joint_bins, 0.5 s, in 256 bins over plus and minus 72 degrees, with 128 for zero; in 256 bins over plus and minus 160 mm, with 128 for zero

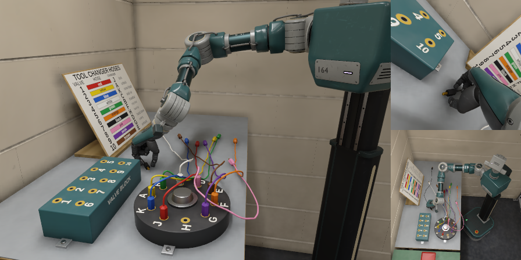R joints 81 48 -113 94 42 -75 104, 564 -283 16, -10 -10 -99, 75 -66 0, 14, tips 15 27 124, 15 68 125, 6 43 70, -10 41 61, -22 39 57. Torso joints 777. Base. Camera 808 504 404, -45 -83 -32, -88 47 1

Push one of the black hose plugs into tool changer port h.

134 132 131 134 132 122 124 39 128 128 128 128 128 128 128 128 130 128 128 130 129 128 129 129 128 128 128
